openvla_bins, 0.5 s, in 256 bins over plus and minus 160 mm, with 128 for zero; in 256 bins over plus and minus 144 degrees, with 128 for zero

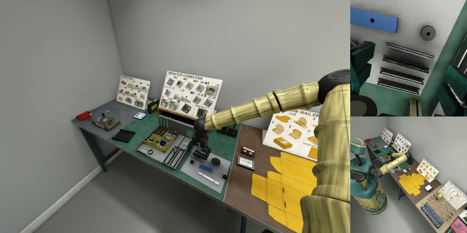R 149 228 820, 4 78 62, -85 -31 44, 100. Base. Head -10 35. Camera 727, 0 -82 -57

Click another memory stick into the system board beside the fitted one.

128 150 144 129 129 128 228 128 128 128 128 128
